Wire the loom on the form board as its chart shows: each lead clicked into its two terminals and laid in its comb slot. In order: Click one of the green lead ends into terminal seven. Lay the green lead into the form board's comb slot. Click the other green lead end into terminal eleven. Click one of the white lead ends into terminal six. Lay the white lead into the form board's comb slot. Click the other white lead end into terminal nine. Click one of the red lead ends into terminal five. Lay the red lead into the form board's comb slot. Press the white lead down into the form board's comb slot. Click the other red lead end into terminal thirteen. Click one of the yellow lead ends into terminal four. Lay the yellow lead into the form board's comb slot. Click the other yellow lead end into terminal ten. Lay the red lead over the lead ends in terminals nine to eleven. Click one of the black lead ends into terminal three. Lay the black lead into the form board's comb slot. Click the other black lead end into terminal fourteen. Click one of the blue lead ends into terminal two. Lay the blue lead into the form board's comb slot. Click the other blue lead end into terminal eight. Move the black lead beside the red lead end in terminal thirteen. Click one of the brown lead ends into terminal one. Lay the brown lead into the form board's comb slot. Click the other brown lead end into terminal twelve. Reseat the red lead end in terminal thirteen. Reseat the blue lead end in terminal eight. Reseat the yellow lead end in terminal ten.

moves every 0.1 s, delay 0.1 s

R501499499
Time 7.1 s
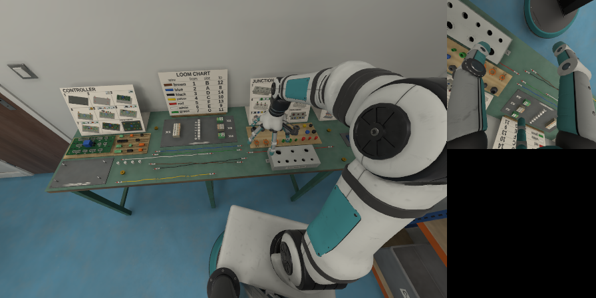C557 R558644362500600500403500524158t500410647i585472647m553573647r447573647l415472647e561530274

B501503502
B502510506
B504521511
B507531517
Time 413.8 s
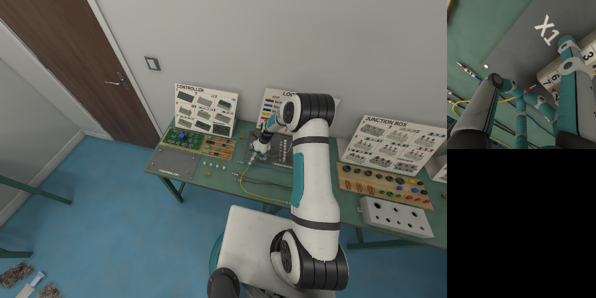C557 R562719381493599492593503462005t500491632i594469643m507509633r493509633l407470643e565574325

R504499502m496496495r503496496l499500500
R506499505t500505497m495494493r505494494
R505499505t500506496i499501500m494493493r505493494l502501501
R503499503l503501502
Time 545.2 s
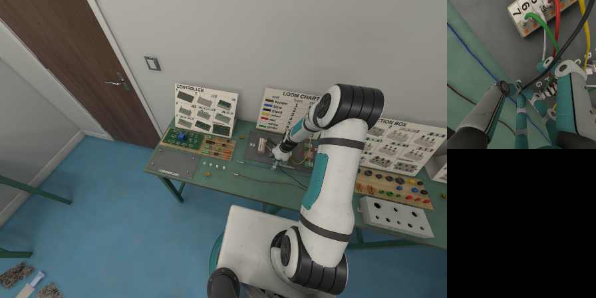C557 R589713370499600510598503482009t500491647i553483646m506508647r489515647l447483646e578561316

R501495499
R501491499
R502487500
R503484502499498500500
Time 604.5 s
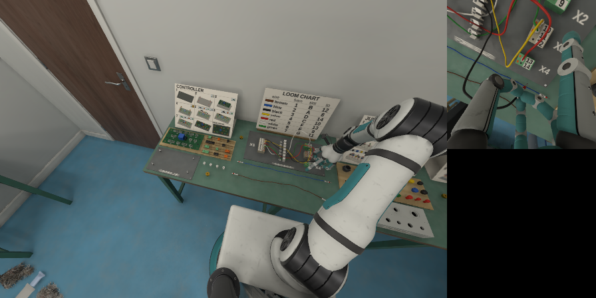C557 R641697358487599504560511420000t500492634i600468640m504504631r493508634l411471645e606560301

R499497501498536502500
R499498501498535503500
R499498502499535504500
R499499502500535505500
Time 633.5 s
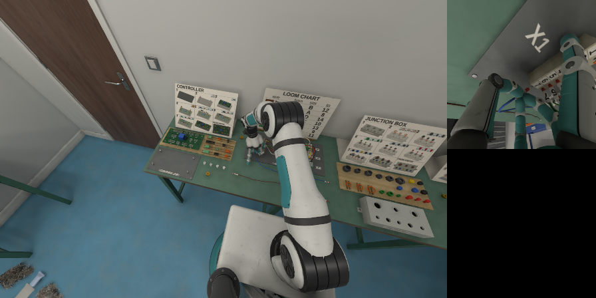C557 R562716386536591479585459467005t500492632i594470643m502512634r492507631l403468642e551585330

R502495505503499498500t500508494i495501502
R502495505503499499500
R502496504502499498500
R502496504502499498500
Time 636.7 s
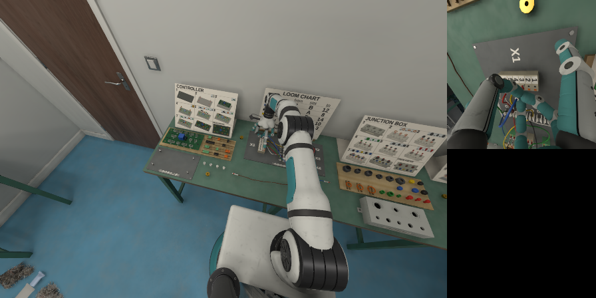C557 R573708408493596472597513522001t500492632i589471645m504504630r493509633l403468642e569604334

R504502498501500499500
hold
hold
hold
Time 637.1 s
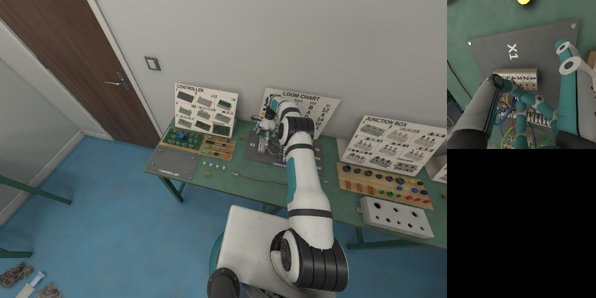C557 R574708409494596472597512522001t500492633i589471645m504504630r493509633l403468642e570604334

R503501499
R505504500
R505504499
R503503497
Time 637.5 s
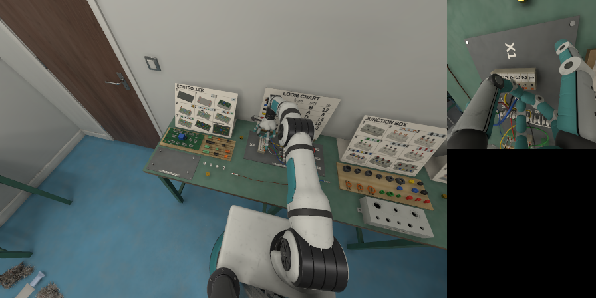C557 R575710409494596472597512522001t500492633i589471645m504504630r493509633l403468642e570606334

R502502496
R502502497
R502502498
R501502499
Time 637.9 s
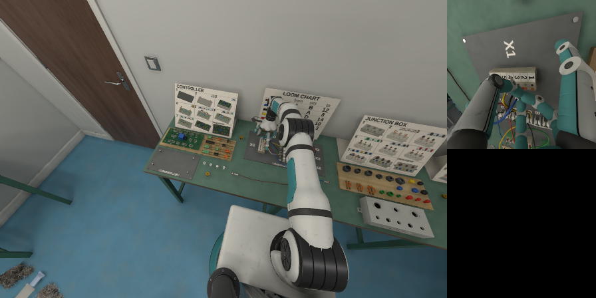C557 R576711408494596472597512522001t500492633i589471645m504504630r493509633l403468642e571606334

R500501501
R499501502
hold
hold
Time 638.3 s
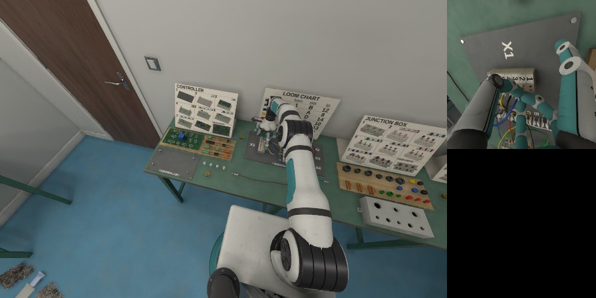C557 R575712409494596472597512522001t500492632i589471645m504504630r493509633l403468642e570608334

hold
hold
hold
hold
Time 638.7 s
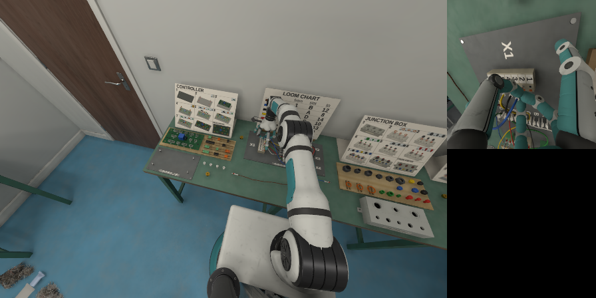C557 R575712409494596472597512522001t500492632i589471645m504504630r493509633l403468642e570608334

hold
hold
Rt500511491m495494495r508491492l497499498
R500500498t500513488m493492492r509488489
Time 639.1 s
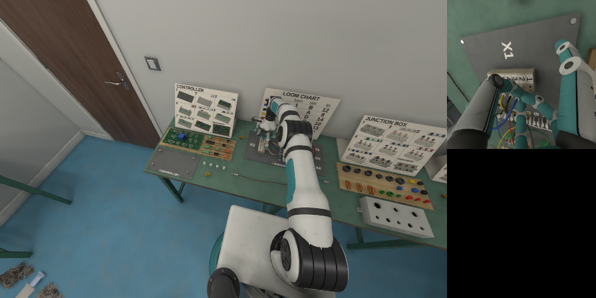C557 R575712409494596472597512522001t500492633i589471645m504504630r493509633l402468642e570608334

R500501498
R500503498t500514487r510488488
R500505498
R500505498
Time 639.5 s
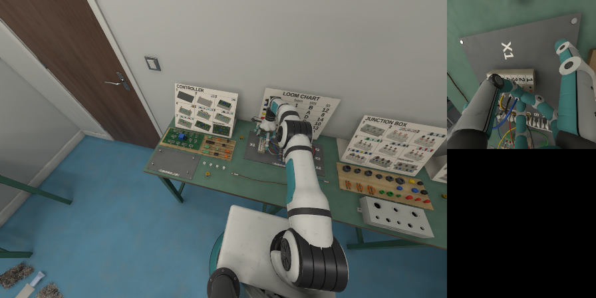C557 R575712409494596472597512522001t500492633i589471645m504504630r492509633l400467640e570609335

R500505498
R500506498
hold
hold
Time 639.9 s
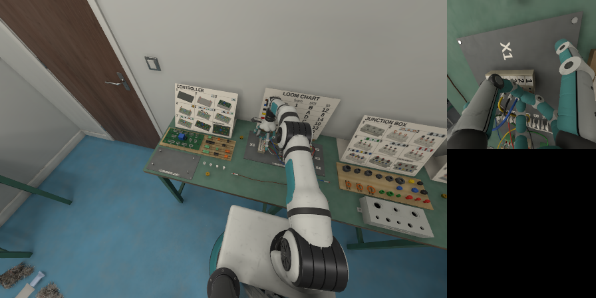C557 R575714410494596472597512522001t500492633i589471645m504504630r492509633l400467640e570610335

hold
R500502497
hold
hold
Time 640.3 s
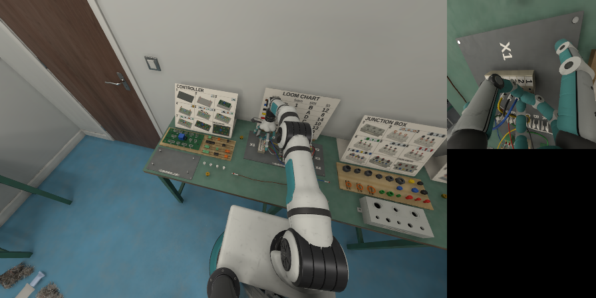C557 R575714409494596472597512522001t500492633i589471645m504504630r492509633l400467640e570610335

hold
R500502498
hold
hold
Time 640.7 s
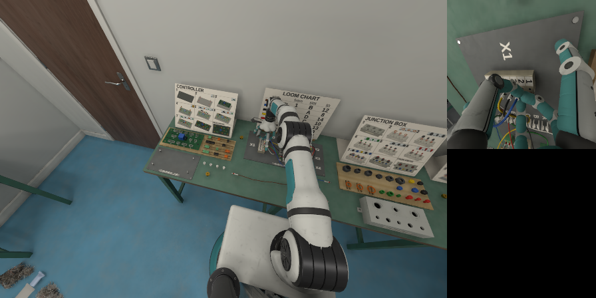C557 R575714409494596472597512522001t500492633i589471645m504504630r492509633l400467640e570610335

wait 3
R500500498
R500498498
R500496498
hold
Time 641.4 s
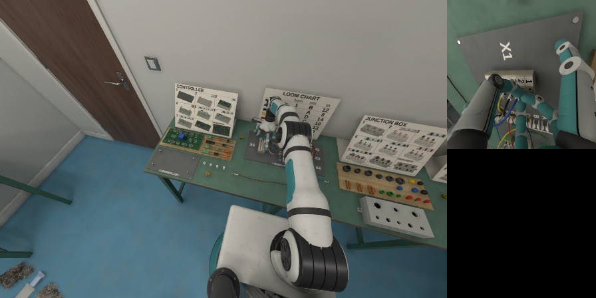C557 R575714409494596472597512522001t500493633i589471645m504504631r493509633l400467640e570609334

hold
hold
Rt500511490m494493493r507490491
Rt500504497m498498498r503496497
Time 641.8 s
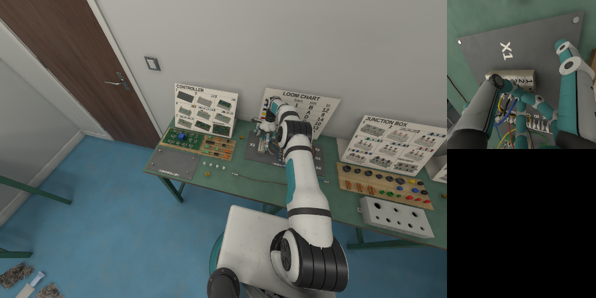C557 R575713409494596472597512522001t500493633i589471645m504505631r493509633l400467640e570608334

Rt500499500m500501500r499500500
R500497499r500501500
Rt500498500m501501500r499501500
Rm501501500
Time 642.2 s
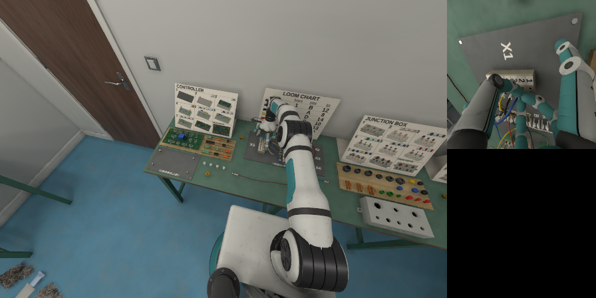C557 R575713409494596472597512522004t500491633i589471645m505506631r492511634l400467640e570608334

Rt500497500m502503500r498502499
Rt500493499i508498496m504506500r496505498l496499497
Rt500493500i516495491m504507501r496505499l492497493
Rt500495500i516495490r498503500
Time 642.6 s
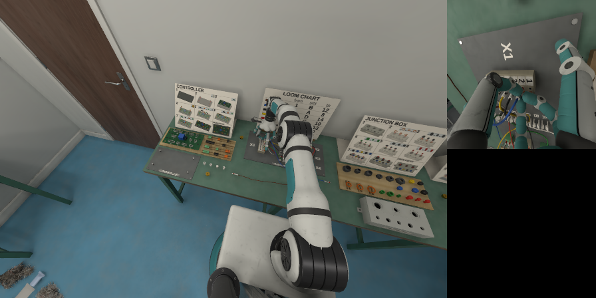C557 R575713409494596472597512522015t500485633i596469641m508510631r489515633l398467639e570609334

Rt500498500i514496490r501500500l494498495
R501495498i509497493r502498500
R501490498i506498495l495499496
R500484499i503499497l490497492
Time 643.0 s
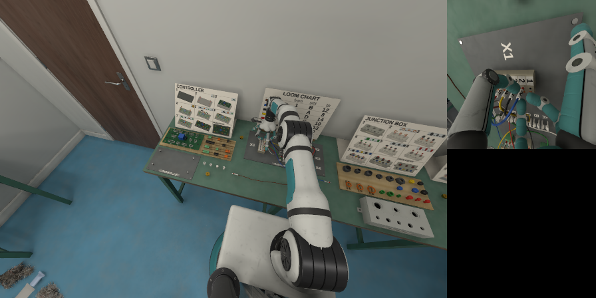C557 R575711409494596472597512522018t500483633i611464631m510513632r490514633l395466636e570607334

R500483499
R500488498l496499496
R501495498i501500499l498499498
hold
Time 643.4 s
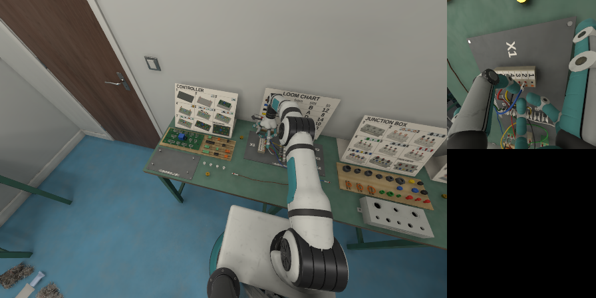C557 R575707409494596473597512522018t500483633i612464630m510513632r490514633l388464630e570603334

hold
R500494500
R500488502
R500485503501499500500
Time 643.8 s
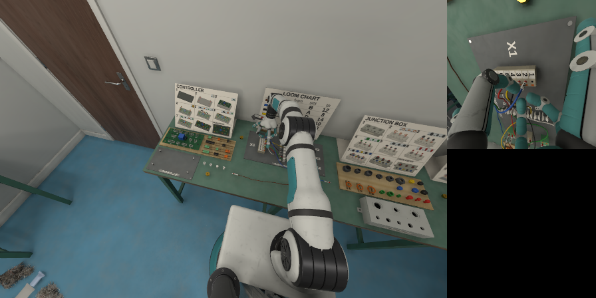C557 R575704410494596472597512522018t500483633i612464629m510513632r490514633l387463629e570603334

R499485502503498500500
R499480501508496499500
R500474500514494498500
R500469499517492498500
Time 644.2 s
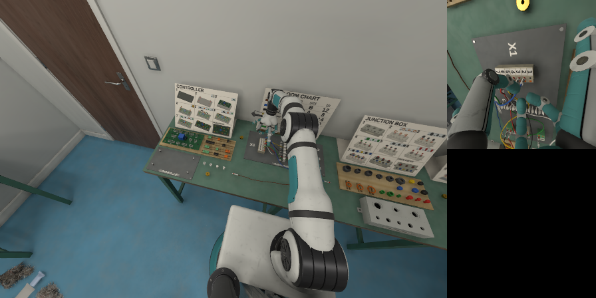C557 R574697411497599483595508529018t500483633i612464629m510513632r490514633l387463629e569588330

R500469499517492498500
R501480499511495498500
R501493499504498499500
hold
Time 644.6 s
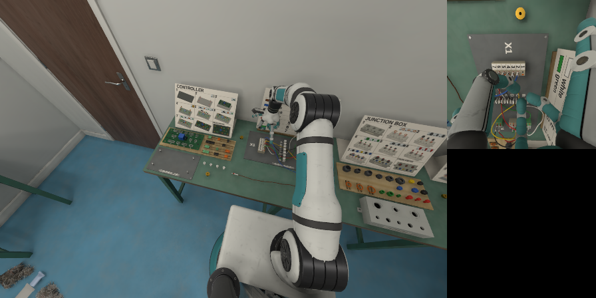C557 R575688412500600500593500537018t500483633i612464629m510513632r490514633l387463629e568573325

hold
Rt500505505i499500500m496495501r503495501l498500498
Rt500507505i490503508l507503506
Ri488504509r503495501l511504509
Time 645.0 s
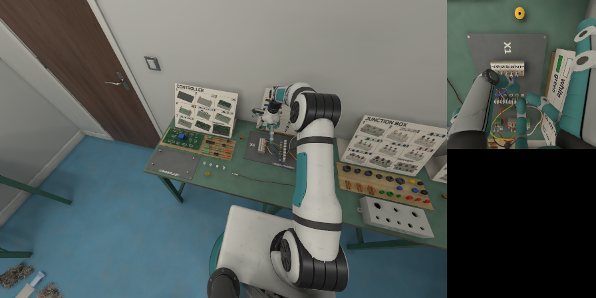C557 R574689412500600500593500537013t500486636i611464630m508511633r491512634l387463629e568573325

Rt500502502i488504509m497495500r504496500l512504509
Rt500500502i488504508m497497501r503496501l512504508
Rt500499502i487504507m498498501r502498501l512504508
Ri487504507m499500502r501500502l513504507
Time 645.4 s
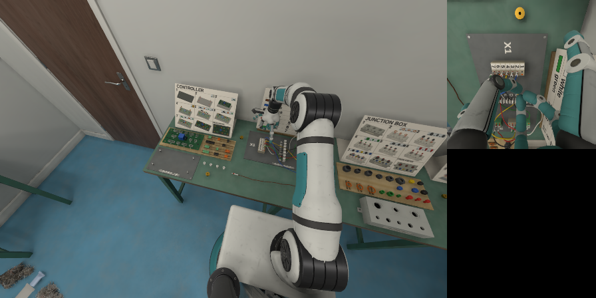C557 R574689412500600500593500537004t500489640i594470642m506507635r493507636l403469641e568573325

Ri487504506m499501503r501501503l513504506
Ri487504505m500501503r501501503l513504506
Ri488504504m500502503r500502503l513504505
Ri490503503m501503503r499503503l510503503
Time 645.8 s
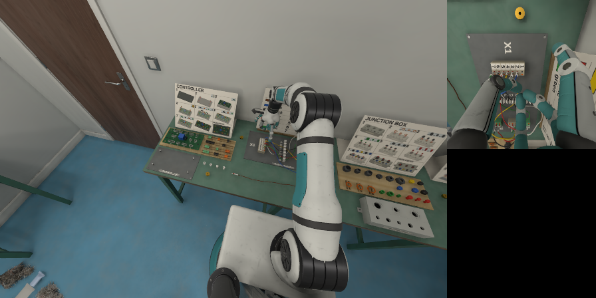C557 R574689412500600500593500537006t500488640i580474648m507508639r493509640l417473648e568573325

Ri492502501m501503503r499503503
R502499496501497500500i496501501m500501502
R511500480501483500500t500498502i497501500m500501502r499501502l503501500
R520500462500468500500t500497503i497501500m501501502r499501502
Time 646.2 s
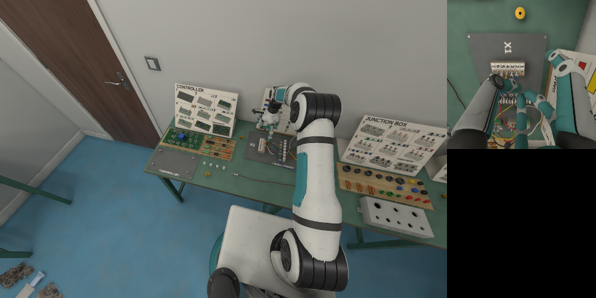C557 R575689411500600500591500542010t500489640i572476650m508511642r492512643l425476650e569570323

R525501453500461500500t500497504m501502502r499501502l503501500
R525502453500460500500t500497504i497501500m501502502r499502502l503501500
R524502453500460500500t500496503i497501500m501502502r499502502l503501500
R522502457500462500500t500497502m502502502l503501500
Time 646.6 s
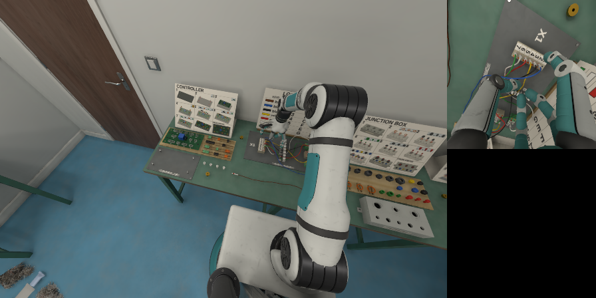C557 R585690392500600501554499584016t500484645i568478650m509513645r490513645l429477650e574558315

R514501472499476500500i498501500l503501500
R505500490499491500500i498501500m501501501l503501500
R501499499i498501500l503501500
Ri498501500l503501500
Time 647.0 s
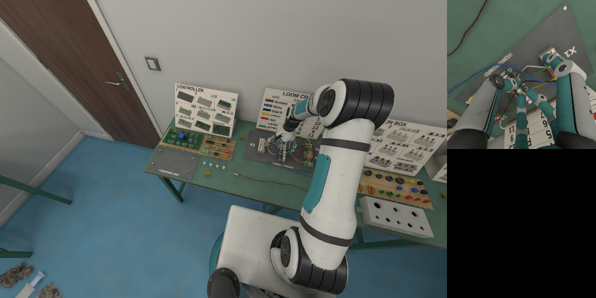C557 R590691383500600500527500596020t500482647i565479650m511514646r490515647l433478650e576556312

R501499498500503500500i498501500l503501500
R501500495500515498500l503501500
R502501492499527497500i498501499
R502501491499533496500l502501500
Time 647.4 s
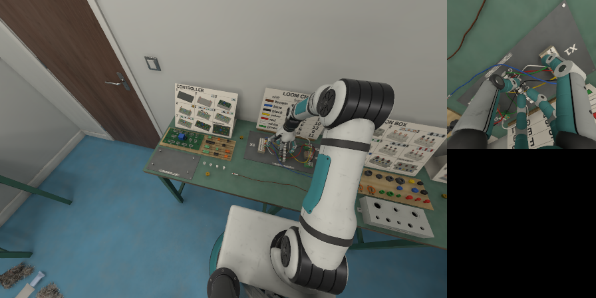C557 R590691382501600500541500591020t500482647i563480650m511514646r490515647l436479650e575555312

R502501491499534496500i498500499l502501499
R502502491498533496500i497501499
R502502491498533496500l502501499
R502502491497534497500i497501499l503501499
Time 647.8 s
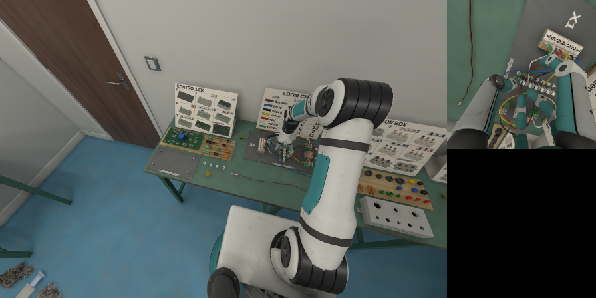C557 R591692378506600495580498560020t500482647i560481649m511514646r490515647l439480649e574555312

R502501490497534497500i497501499l503501500
R502502491497533498500i497501499l503501499
R502502492497532498500i497501499l503501499
R503504493496531499500i497501499
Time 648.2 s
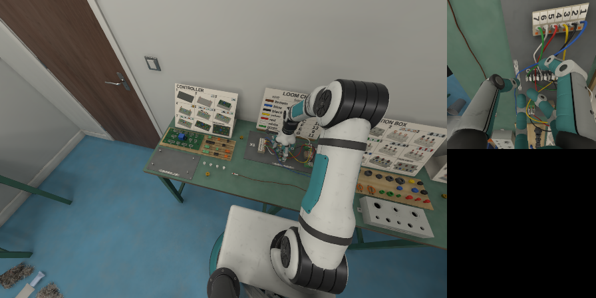C557 R592693374506599487600495509020t500482647i556482647m511514646r490515647l443482648e575557313

R503507493497527499500i497501499l503501499
R502515494498516499500l503501499
R501519496499506500500l503501499
R501514498
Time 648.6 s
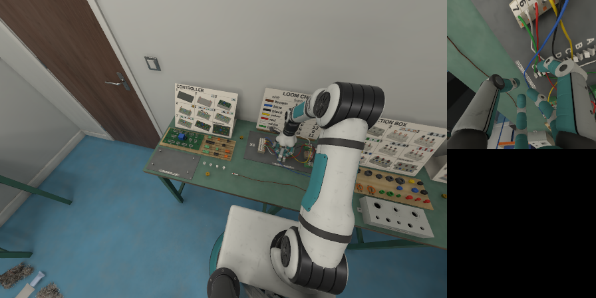C557 R592699372503598482598494483020t500482647i553483646m511514646r490515647l446483647e577562317

R501504499
hold
hold
R501507498501498500500
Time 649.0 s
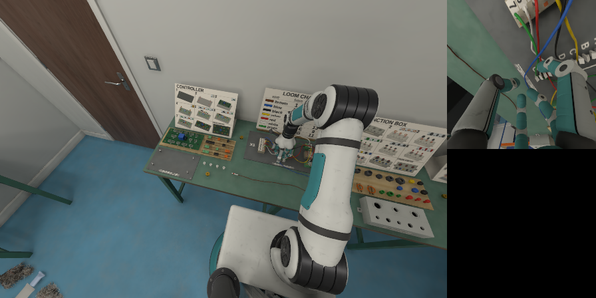C557 R592700372502598482598494483020t500482647i553483646m511514646r490515647l447483647e577562317

R502515498501497500500
R503518498500497500500
R503516498500497500500
R502514498
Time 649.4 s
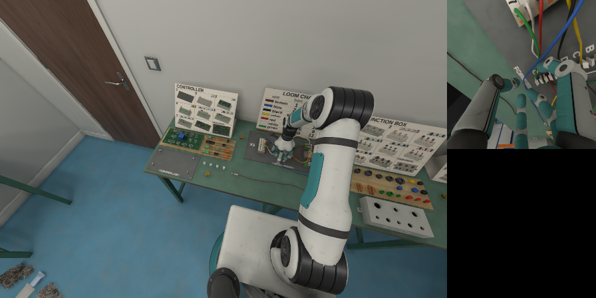C557 R593708372503598482599494487020t500482647i553483646m511514646r490515647l447483647e578567320

R501511498
R501510499
R501509499
R501510499
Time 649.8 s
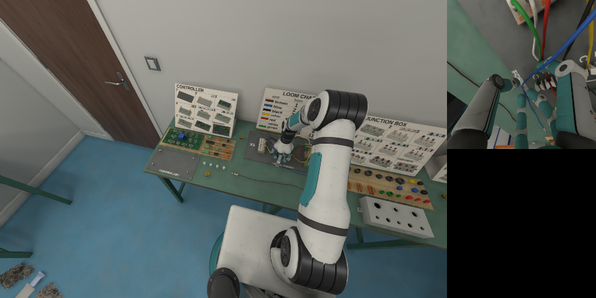C557 R594713372503598482599494487020t500482647i553483646m511514646r490515647l447483647e578570322

R501509499
hold
R500501498
hold
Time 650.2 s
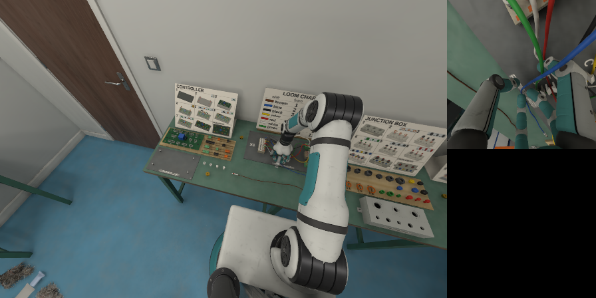C557 R594715372503598482599494487020t500482647i553483646m511514646r490515647l447483647e579572323

hold
Rt500505500m498497500
hold
Rt500505500m498497500
